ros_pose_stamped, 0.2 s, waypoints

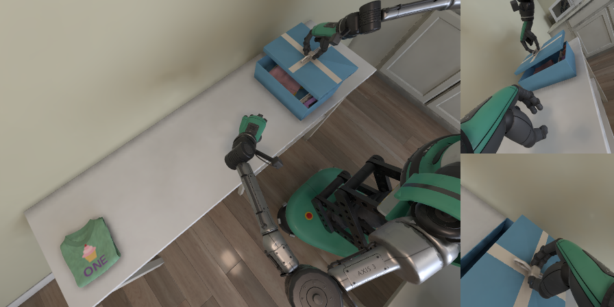R 609 -76 158, 1 0 -100, 100 -2 1, 19, tips 16 30 124, 24 64 125, 7 64 125, -10 43 56, -22 41 51. L 515 271 93, 15 -28 -95, -46 83 -31, 30, tips 15 -24 124, 24 -69 126, 6 -69 125, -10 -40 66, -21 -39 60. Base. Camera 331 553 759, 26 -22 -94, -64 -77 1
right_pose: {position: {x: 0.6087, y: -0.0758, z: 0.1585}, orientation: {x: 0.714, y: 0.700, z: 0.001, w: 0.004}}
right_gripper: {position: 0.0186}
right_thumb: {thumb_x: 0.0156, thumb_y: 0.0303, thumb_z: 0.1238}
right_index: {index_x: 0.0237, index_y: 0.0637, index_z: 0.1252}
right_middle: {middle_x: 0.0070, middle_y: 0.0641, middle_z: 0.1247}
right_ring: {ring_x: -0.0099, ring_y: 0.0429, ring_z: 0.0562}
right_little: {little_x: -0.0217, little_y: 0.0414, little_z: 0.0513}
left_pose: {position: {x: 0.5154, y: 0.2708, z: 0.0929}, orientation: {x: -0.244, y: 0.956, z: -0.155, w: 0.039}}
left_gripper: {position: 0.0299}
left_thumb: {thumb_x: 0.0153, thumb_y: -0.0243, thumb_z: 0.1240}
left_index: {index_x: 0.0236, index_y: -0.0688, index_z: 0.1255}
left_middle: {middle_x: 0.0063, middle_y: -0.0694, middle_z: 0.1251}
left_ring: {ring_x: -0.0095, ring_y: -0.0405, ring_z: 0.0663}
left_little: {little_x: -0.0209, little_y: -0.0392, little_z: 0.0596}
base: {forward: 0.0000, left: 0.0000, turn_left: 0.000}

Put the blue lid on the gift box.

right_pose: {position: {x: 0.6090, y: -0.0401, z: 0.1427}, orientation: {x: 0.717, y: 0.697, z: 0.005, w: 0.004}}
right_gripper: {position: 0.0031}
right_thumb: {thumb_x: 0.0172, thumb_y: 0.0514, thumb_z: 0.1165}
right_index: {index_x: 0.0225, index_y: 0.0533, index_z: 0.1218}
right_middle: {middle_x: 0.0062, middle_y: 0.0542, middle_z: 0.1207}
right_ring: {ring_x: -0.0100, ring_y: 0.0432, ring_z: 0.0560}
right_little: {little_x: -0.0213, little_y: 0.0413, little_z: 0.0513}
left_pose: {position: {x: 0.5153, y: 0.2703, z: 0.0935}, orientation: {x: -0.245, y: 0.957, z: -0.153, w: 0.035}}
left_gripper: {position: 0.0300}
left_thumb: {thumb_x: 0.0154, thumb_y: -0.0242, thumb_z: 0.1240}
left_index: {index_x: 0.0236, index_y: -0.0689, index_z: 0.1255}
left_middle: {middle_x: 0.0062, middle_y: -0.0695, middle_z: 0.1251}
left_ring: {ring_x: -0.0096, ring_y: -0.0398, ring_z: 0.0655}
left_little: {little_x: -0.0217, little_y: -0.0392, little_z: 0.0594}
base: {forward: 0.0000, left: -0.0003, turn_left: 0.000}
